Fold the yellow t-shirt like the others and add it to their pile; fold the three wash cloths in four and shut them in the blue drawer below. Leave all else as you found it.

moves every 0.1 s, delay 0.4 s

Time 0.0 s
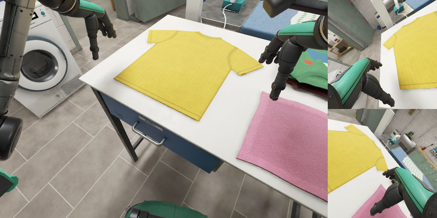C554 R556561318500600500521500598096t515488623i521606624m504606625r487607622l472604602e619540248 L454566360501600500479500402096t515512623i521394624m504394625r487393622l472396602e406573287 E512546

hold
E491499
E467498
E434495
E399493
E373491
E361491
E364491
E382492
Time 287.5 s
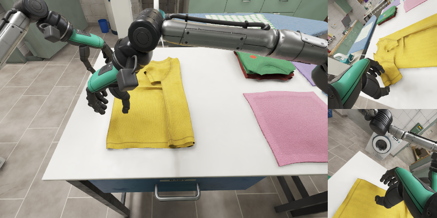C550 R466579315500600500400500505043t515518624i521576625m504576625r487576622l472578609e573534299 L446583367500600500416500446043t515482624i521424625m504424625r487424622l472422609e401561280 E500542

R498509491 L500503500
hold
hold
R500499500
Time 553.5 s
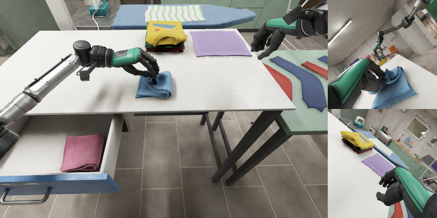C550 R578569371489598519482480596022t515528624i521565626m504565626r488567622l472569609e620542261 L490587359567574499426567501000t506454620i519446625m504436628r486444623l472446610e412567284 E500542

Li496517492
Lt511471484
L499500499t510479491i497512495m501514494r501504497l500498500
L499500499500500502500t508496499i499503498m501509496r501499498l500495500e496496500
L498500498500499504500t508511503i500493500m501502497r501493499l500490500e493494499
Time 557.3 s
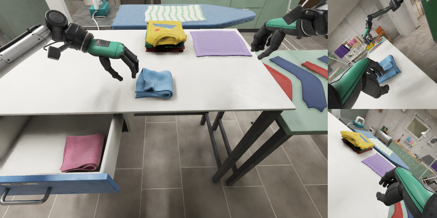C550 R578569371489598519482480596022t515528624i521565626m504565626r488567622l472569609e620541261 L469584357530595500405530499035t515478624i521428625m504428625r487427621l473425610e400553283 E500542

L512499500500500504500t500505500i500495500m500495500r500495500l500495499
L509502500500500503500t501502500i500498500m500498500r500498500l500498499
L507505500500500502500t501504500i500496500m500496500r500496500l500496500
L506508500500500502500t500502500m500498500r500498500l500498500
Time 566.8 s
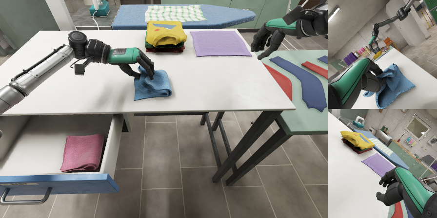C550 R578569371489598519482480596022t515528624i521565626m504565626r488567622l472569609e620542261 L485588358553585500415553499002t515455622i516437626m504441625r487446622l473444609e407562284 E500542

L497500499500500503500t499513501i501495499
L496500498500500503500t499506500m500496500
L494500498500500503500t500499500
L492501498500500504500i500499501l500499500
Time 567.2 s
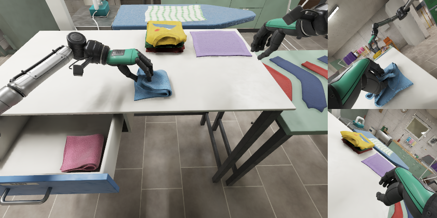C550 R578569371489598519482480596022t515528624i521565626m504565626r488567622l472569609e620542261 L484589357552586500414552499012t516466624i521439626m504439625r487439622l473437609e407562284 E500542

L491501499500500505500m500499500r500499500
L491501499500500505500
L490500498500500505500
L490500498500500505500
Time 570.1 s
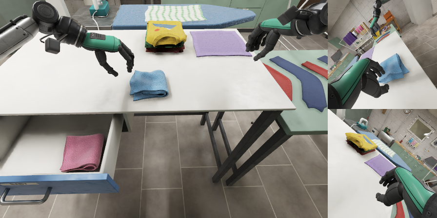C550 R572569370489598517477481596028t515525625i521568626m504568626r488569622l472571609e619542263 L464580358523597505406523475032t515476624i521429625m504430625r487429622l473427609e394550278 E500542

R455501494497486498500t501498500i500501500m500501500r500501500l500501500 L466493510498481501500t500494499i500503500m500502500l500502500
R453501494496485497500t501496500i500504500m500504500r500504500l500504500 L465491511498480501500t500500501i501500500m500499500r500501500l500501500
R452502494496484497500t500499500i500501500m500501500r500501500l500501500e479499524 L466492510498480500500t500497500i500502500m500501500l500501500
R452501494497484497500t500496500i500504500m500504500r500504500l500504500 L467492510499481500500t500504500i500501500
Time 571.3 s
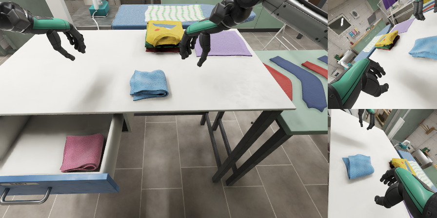C550 R520571363495600499426497567045t515517625i521577626m504577626r488578622l472580609e596544288 L426571371514598513448518416025t515473624i521433625m504433625r487433622l472431609e382542265 E500542

R463505497500483497500t500498500i500502500m500502500r500502500
R464506497500482497500t500497500i500503500m500503500r500503500l500504500
R465508497500482497500
R468508497501483497500t500497500i500503500m500503500r500503500l500502500
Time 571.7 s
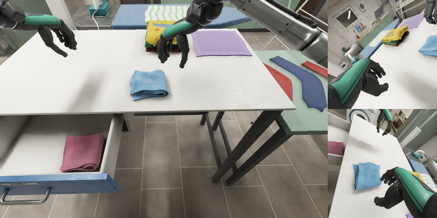C550 R505572361501600496413503550052t515513625i521580626m504580626r488581622l472583609e583543295 L420569373513598514458518411023t515472624i521434625m504434625r487434622l472432609e381540265 E500542

R471508497501485497500l500501500
R476507497501488498500t500497500i500503500m500503500r500503500l501502500
R481507498500491499500
R487508498500493499500l500501500
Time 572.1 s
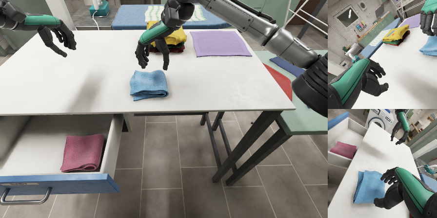C550 R490575360506600497404507526058t515510625i521583626m504583626r488584622l472587609e568542300 L420569373512598514459518411023t515472624i521434625m504434625r487434622l472432609e382540265 E500542

R490509498500494499500
R492510499500496499500
R493509499500497499500
R495507499501498499500
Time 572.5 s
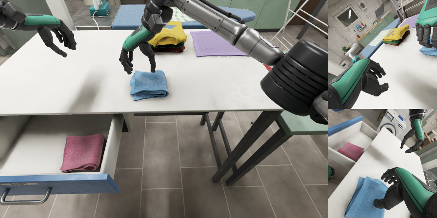C550 R480579359510599499401510508064t515507625i521587626m504586626r487587622l473589609e555542301 L420569373512598514459518411023t515472624i521434625m504434625r487434622l472432609e382540265 E500542

R497505499501498499500
R499503500500499500500
hold
hold
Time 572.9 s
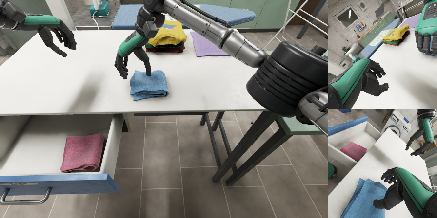C550 R476583359512599499401512501065t515507625i521587626m504587626r487588622l472590609e549542301 L420569373512598514459518411023t515472624i521434625m504434625r487434622l472432609e381540265 E500542

hold
R500501499
R500503500
R500506500
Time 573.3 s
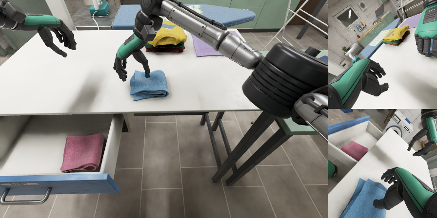C550 R475584359512599500401512500065t515507625i521587626m504587626r487588622l472590609e548543300 L420569373512598514459518411023t515472624i521434625m504434625r487434622l472432609e381540265 E500542

R500508500
R500510499
R501511499
R501511500
R500509500
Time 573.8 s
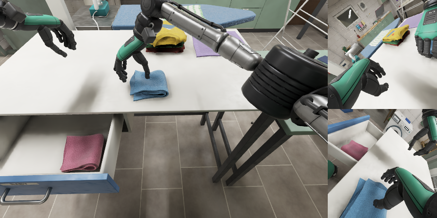C550 R475586359512599500401512500065t515507625i521587626m504587626r487588622l472590609e548543300 L420569373512598514459518411023t515472624i521434625m504434625r487434622l472432609e381540265 E500542

R500508500
R500507500t500499500
hold
hold
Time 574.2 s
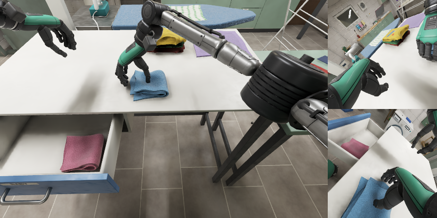C550 R475591359512599500401512500065t515507625i521587626m504587626r487588622l472590609e548546300 L420569373512598514459518411023t515472624i521434625m504434625r487434622l472432609e381540265 E500542

Rt500501500i500498500m500498500r500498500l500499500
Rt500503500i500499500m500499500r500494500l500494500
Rt501514499i500494499m500496499
Rt501526497i500488499m500493499
Rt502529496i499486499m500491499r500497500l500497500
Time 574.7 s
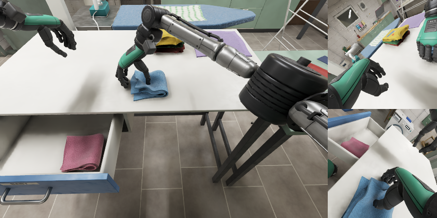C550 R475592359512599500401512500065t515506625i521587626m504586626r487588622l472590609e548547300 L420569373512598514459518411023t515472624i521434625m504434625r487434622l472432609e381540265 E500542

Rt500493500i500505500m500503500r500503500l500504500
Rt500482502m500506501
Rt499477501l501503500
Rt500483500l501501500
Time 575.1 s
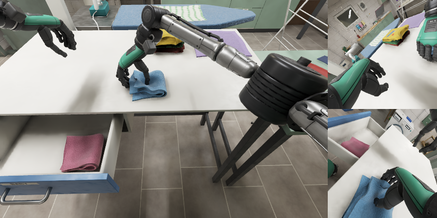C550 R475592359513599500401513500051t515515624i521580625m504582625r488582622l472583609e548547300 L420569373512598514459518411023t515472624i521434625m504434625r487434622l472432609e381540265 E500542

Rt500489499
R502502500t501500500i500497500m500497500r500498500l500497500
R502502500t500507500m500498499r500494500l500494500
R502502500t501519500i500492500m500496499
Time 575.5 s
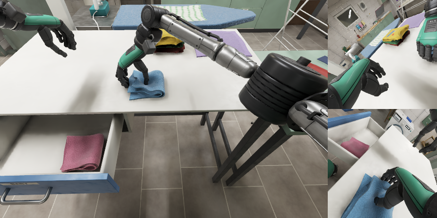C550 R475592359513599500401513500059t515511625i521584625m504584625r487585622l472587609e548547300 L420569373512598514459518411023t515472624i521434625m504434625r487434622l472432609e382540265 E500542

R502502500t502531497i500487499m500493499l500497500
R502502500t502534494i500484498m500491499r500497500l500497500
R502502500t503534491i499483497m501488499r500493500l500493500
R502503500t502519495m500490499r500490500l500490500e505499501
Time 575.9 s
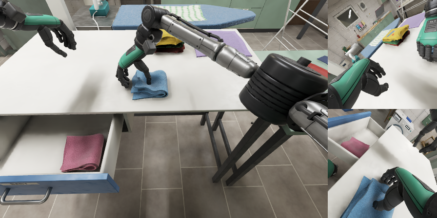C550 R475593359512599500401512500064t515504624i521583625m504583625r487582622l473584609e548547300 L420569373512598514459518411023t515472624i521434625m504434625r487434622l472432609e381540265 E500542

R502503500t500504500i500494500m500493500r500490500l500490500
R503503500t500499501i500496500r500492500l500492500
R504504500t499495502i500498500m500500501r500497500l500497500
R505504500t499492503i500501501r500500499l500501500
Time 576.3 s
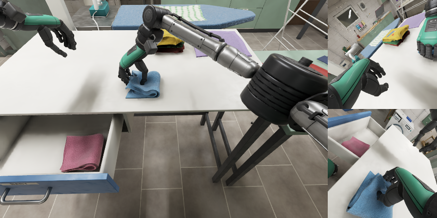C550 R476592359513599500401513500017t517536620i520566623m504571624r487575622l473576609e549546300 L420569373512598514459518411023t515472624i521434625m504434625r487434622l472432609e381540265 E500542

R506504500t499490503i501503501m500502501r500503499l500503500
R506505500t499493503i501500501m500499501r500500499l500501500
R506505501t499498501i500498500m500499500r500495500l500496500
R507505501t500510498i500492498m500496499
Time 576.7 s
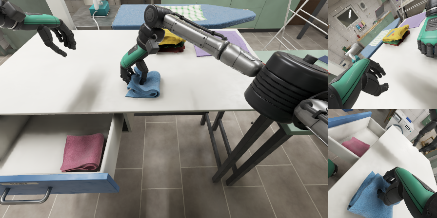C550 R477592359512599500401512500017t516535621i520566624m504567624r487567622l473568609e550546300 L420569373512598514459518411023t515472624i521434625m504434625r487434622l472432609e382540265 E500542

R507506501t502522492i499485495m500492497r500495500l500495500
R507506501t503529487i499481494m500490497
R506505500t503528487i499481494r500497500
R506505500t503527486m501492497r500497500l500498500
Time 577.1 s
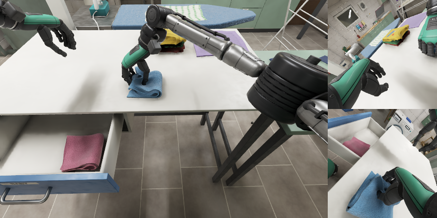C550 R478592358512599500401512500020t516533623i521567625m504568625r487567621l473569609e552546300 L420569373512598514459518411023t515472624i521434625m504434625r487434622l472432609e382540265 E500542

R506506501t504527486i500480493m501492497r500496500l500497500
R507506501t504527486i500479493m501491497
Rt504527486r501496499
Rt504528486i499478493m500491497l500498500
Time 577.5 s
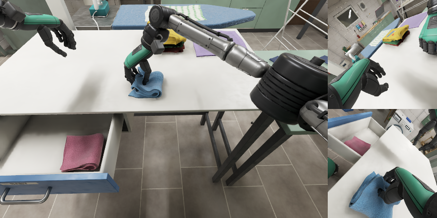C550 R480592358512599500401512500010t516539621i520565625m504563624r487564622l472564609e553547300 L420569373512598514459518411023t515472624i521434625m504434625r487434622l472432609e381540265 E500542

Rm500491497r500496499
Ri499477492m500490496l500498500
Rt504529485m500490496r500496500
hold
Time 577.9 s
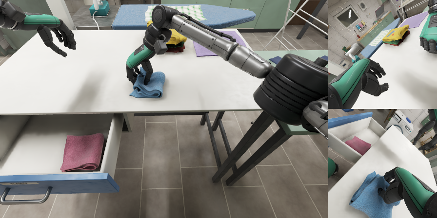C550 R481592358512599500401512500008t516540621i521565625m505562624r487562622l472562609e555547300 L420569373512598514459518411023t515472624i521434625m504434625r487434622l472432609e382540265 E500542

Rr501496499l500499500
hold
Ri499477491
Rt504530484
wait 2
R505503501500500500500
R506500501500500501500m500490496
R508495501500500503500
R508490501500500505500i497477491l500499500
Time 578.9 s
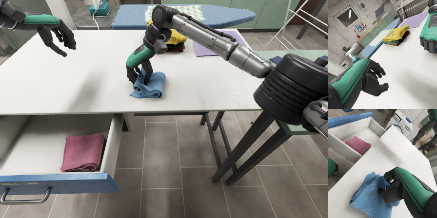C550 R481592359511599500401511500008t517540622i523564625m504561625r487560622l472559610e555547300 L420569373512598514459518411023t515472624i521434625m504434625r487434622l472432609e382540265 E500542

R508486501500500505500m501490496
R508486501500500505500r500497499
R505487500500500504500
R504491500500500503500i500476491
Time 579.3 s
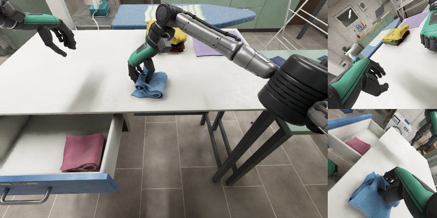C550 R483590359509600500400509500007t517540622i523564625m503560624r487559622l472559610e557547300 L420569373512598514459518411023t515472624i521434625m504434625r487434622l472432609e382540265 E500542

hold
hold
Rr500497500
Rt504530484
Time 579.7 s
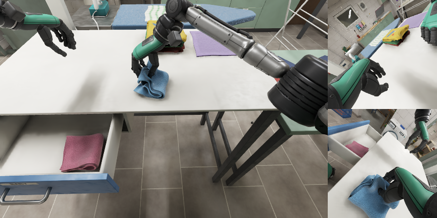C550 R485585359502600500400502499006t516541622i519564625m504560625r487559622l472558610e562548300 L420569373512598514459518411023t515472624i521434625m504434625r487434622l472432609e381540265 E500542

R500499500
R501497500500501501500l500499500
R501494499i502476491m501490496
R502491499500500502500
R502487499500500503500r501497499
R502483500499500503500t503531484
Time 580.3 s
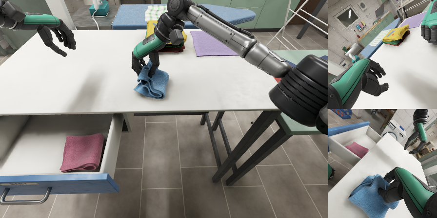C550 R485584359501600500400501499006t516541622i518564626m504560625r487558623l472558610e562547300 L420569373512598514459518411023t515472624i521434625m504434625r487434622l472432609e381540265 E500542

R502480500499500503500m500489495
R503478500500500504500i500475490
R503478499500500505500r500497499l500499500e508492500
R503478499500500504500t502531483m501488495r500496499
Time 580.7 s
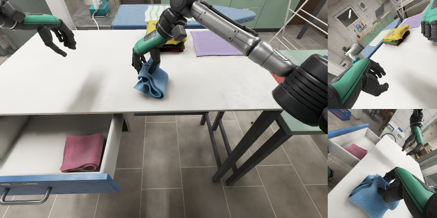C550 R486581359498600500400498500006t518541622i520563626m504560625r487558623l472557610e564547299 L420569373512598514459518411023t515472624i521434625m504434625r487434622l472432609e381540265 E500542

R503479499500500504500
R502481499500500504500
R502485500500500503500
R502489500499500502500l500499500
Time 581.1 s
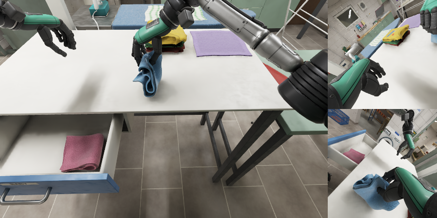C550 R487572359492600500400492500006t521541622i525563626m504560625r487556622l472557610e566545299 L420569373512598514459518411023t515472624i521434625m504434625r487434622l472432609e382540265 E500542

R502492500
R501496499500500501500
hold
R500500500
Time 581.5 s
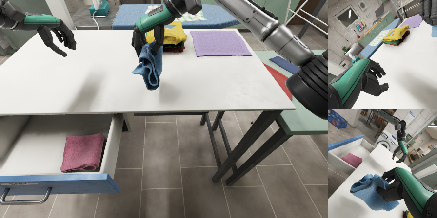C550 R487564359487599500401487500005t522541622i527563626m505560625r487554622l472556610e568542300 L420569373512598514459518411023t515472624i521434625m504434625r487434622l472432609e381540265 E500542

hold
hold
hold
hold
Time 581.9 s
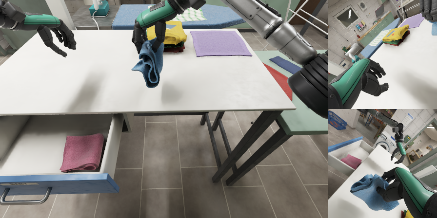C550 R488563358486599500401486500005t522541622i527563626m505560626r487554622l472555610e568542299 L420569373512598514459518411023t515472624i521434625m504434625r487434622l472432609e381540265 E500542

B500501500
B498505500
B497511500
B495518500
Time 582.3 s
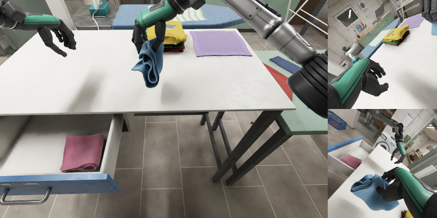C550 R488563359486599500401486500005t522541622i527563626m505560626r487554622l472555610e568542300 L420569373512598514459518411023t515472624i521434625m504434625r487434622l472432609e381540265 E500542

B493524500
B490530500
B489535500
B488540500
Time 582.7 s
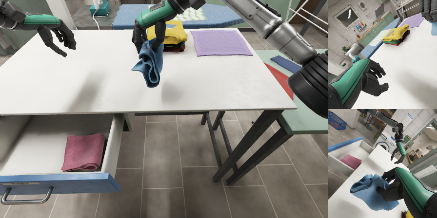C550 R488563358486599499401486500005t522541622i527563626m505560626r487554622l472555610e567542299 L420569373512598514459517411023t515472624i521434625m504434625r487434622l472432609e381540264 E500542

B486544500
B485548500
B485551500
B484553500
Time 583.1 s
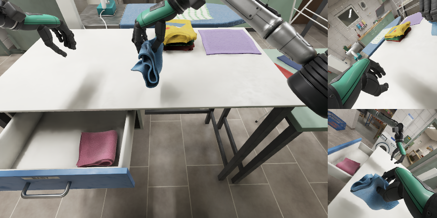C550 R488563358486599499401486500005t522541622i527563626m505560626r487554622l472555610e568542299 L420569373512598514459518411023t515472624i521434625m504434625r487434622l472432609e381540265 E500542

B484554500
B484554500
B484553500
B484551500
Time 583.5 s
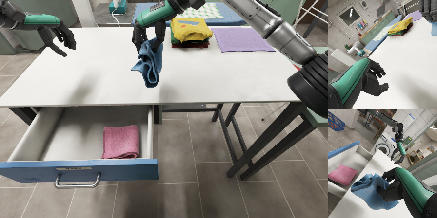C550 R488563359486599500401486500005t522541622i527563626m505560626r487554622l472555610e568542300 L420569373512598514459518411023t515472624i521434625m504434625r487434622l472432609e381540265 E500542

B485548500
B486545500
B487542500
B489537500
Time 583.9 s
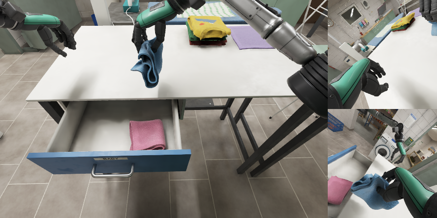C550 R488563358486599500401486500005t522541622i527563626m505560626r487554622l472555610e568542299 L420569373512598514459518411023t515472624i521434625m504434625r487434622l472432609e382540265 E500542

B491532500
B492526500
B494520500
B496513500
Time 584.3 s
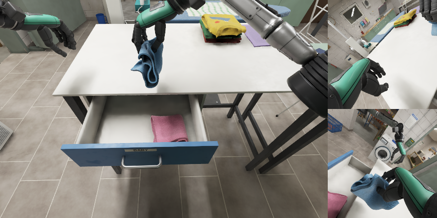C550 R488563359486599500401486500005t522541622i527563626m505560626r487554622l472555610e566542299 L420569373512598514459518411023t515472624i521434625m504434625r487434622l472432609e380540264 E500542

B498507500
hold
hold
hold
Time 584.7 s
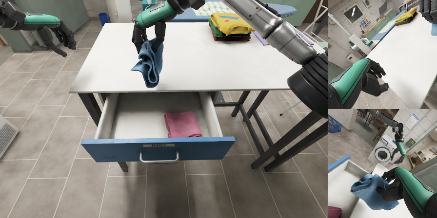C550 R488563359486599500401486500005t522541622i527563626m505560626r487554622l472555610e569542300 L420569373513598514459518411023t515472624i521434625m504434625r487434622l472432609e382540265 E500542

hold
hold
R497500496
R494500491
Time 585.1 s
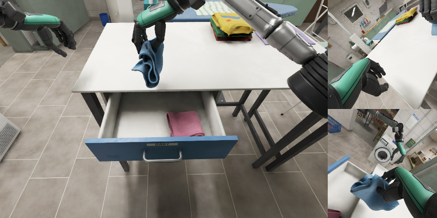C550 R488563359486599500401486500005t522541622i527563626m505560626r487554622l472555610e568542299 L420569373512598514459518411023t515472624i521434625m504434625r487434622l472432609e381540265 E500542

R489501485
R484502480500499500500
R480502475
R477503471500498500500
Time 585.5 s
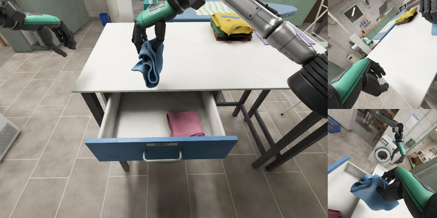C550 R487563358486599500401486500005t522541622i527563626m505560626r487554622l472555610e568542299 L420569373512598514459518411023t515472624i521434625m504434625r487434622l472432609e382540265 E500542

R476504470
R476504470
R477504472500499500500
R479505475e496500501
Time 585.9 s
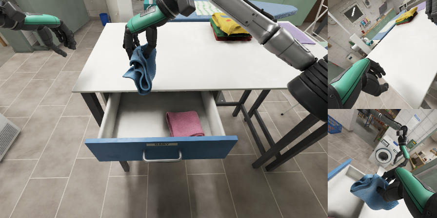C550 R481564350486599500401486499005t522541622i527563626m505560626r487554622l472555610e569545299 L420569373512598514459518411023t515472624i521434625m504434625r487434622l472432609e381540265 E500542

R482506482500498501500
R486507488
R490510493
R493514496
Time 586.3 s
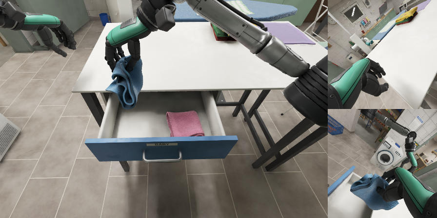C550 R471566338486599500401486498005t522541622i527563626m505560626r487554622l472555610e568547299 L420569373512598514459518411023t515472624i521434625m504434625r487434622l472432609e381540265 E500542

R495521498
R495526498500499500500
R495532498
R495534499
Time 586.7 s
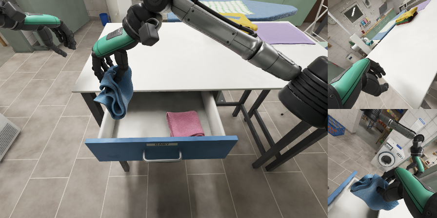C550 R465569333486599499401486496005t522541622i527563626m505560625r487554622l472555610e567548299 L420569373512598514459518411023t515472624i521434625m504434625r487434622l472432609e382540265 E500542

R496537499
R497537499501499501500
R498536499e500514495
R498533500
